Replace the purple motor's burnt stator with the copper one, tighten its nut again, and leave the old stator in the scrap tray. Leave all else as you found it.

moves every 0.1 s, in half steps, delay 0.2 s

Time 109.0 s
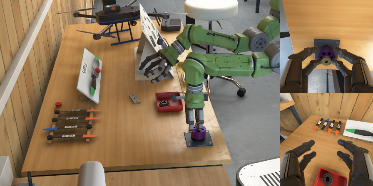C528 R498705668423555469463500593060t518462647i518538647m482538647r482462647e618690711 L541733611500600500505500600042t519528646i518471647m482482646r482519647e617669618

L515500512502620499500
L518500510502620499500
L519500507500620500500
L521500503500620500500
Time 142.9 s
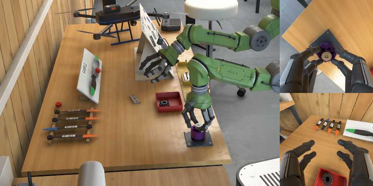C528 R498705668423555469463500593060t518462647i518538647m482538647r482462647e618688711 L545734610500600500422500563041t517532647i518476646m482484646r482523646e619689618

Lt500499500i500492500m500478500r500509500
L502498499500502500500t500505500i500488500m500473499r500512500
L502492499t500513500i500484500m500480500r500516500
L502484499t500516500i500483500m500485500r500517500
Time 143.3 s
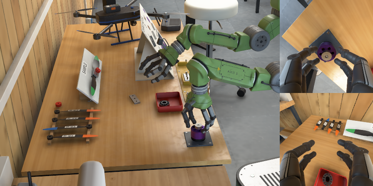C528 R498705668423555469463500593060t518462647i518538647m482538647r482462647e618688711 L545734610501600500422500563051t519535647i518468647m482470647r482532647e619689618

L503474498
L505464492500498500500m500496500
L508454479m500499500
L511450465
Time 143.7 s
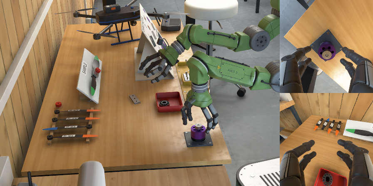C528 R498705668423555469463500593060t518462647i518538647m482538647r482462647e618688711 L545731610500600500423500563086t519551647i518450647m482448647r482551647e619688618

L516452450
L520456441
L518462442
L515468448
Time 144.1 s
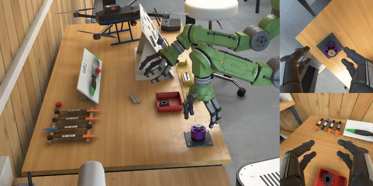C528 R498705668423555469463500593060t518462647i518538647m482538647r482462647e618688711 L547721603500600500422500563089t519553647i518447647m482447647r482553647e619683615

L511478465
L508486479
L505492490
hold
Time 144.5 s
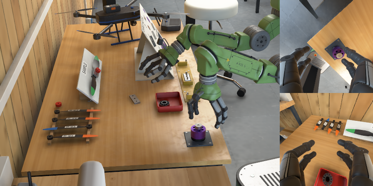C528 R498705668423555469463500593060t518462647i518538647m482538647r482462647e618688711 L550715592500600501422500563089t519553647i518447647m482447647r482553647e620678611

hold
hold
hold
hold
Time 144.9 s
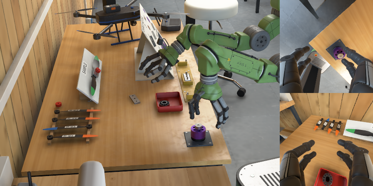C528 R498705668423555469463500593060t518462647i518538647m482538647r482462647e618688711 L550714591501600500422500563089t519553647i518447647m482447647r482553647e620678610

hold
hold
hold
hold
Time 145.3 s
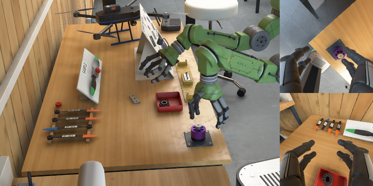C528 R498705668423555469463500593060t518462647i518538647m482538647r482462647e618688711 L550714591501600500422500563089t519553647i518447647m482447647r482553647e620678610

hold
hold
hold
hold
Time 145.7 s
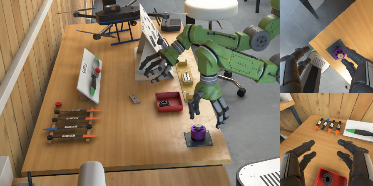C528 R498705668423555469463500593060t518462647i518538647m482538647r482462647e618688711 L550714591501600500422500563089t519553647i518447647m482447647r482553647e620678610

done
